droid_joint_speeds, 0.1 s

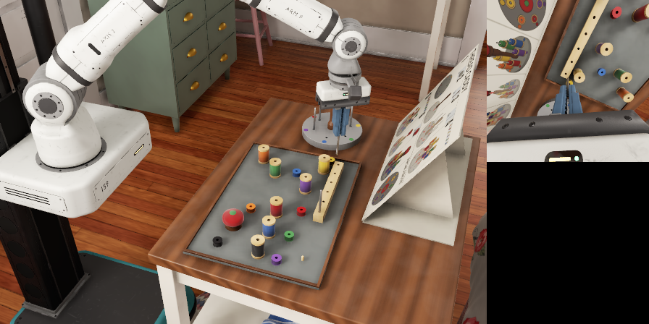R joints -21 43 78 0 59 80, 651 232 907, 0 -1 -100, -85 -52 1, 3. Torso joints 451. Base. Camera 841 -811 1595, -31 74 -60, 93 36 -3

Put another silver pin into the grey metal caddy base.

[-0.32, 0.23, -0.37, 0.00, 0.14, 0.32, 1.00, 0.000, 0.000, 0.000, 0.00]
